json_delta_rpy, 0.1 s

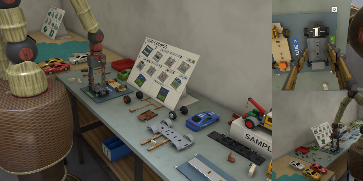R 386 21 52, -2 1 -100, -100 0 2, 54. Base. Camera -158 -1096 647, 52 72 -46, 81 -58 1

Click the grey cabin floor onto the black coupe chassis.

{"arm": {"position": {"x": 0.1, "y": 0.0, "z": -2.7}, "grip": 0.26}}
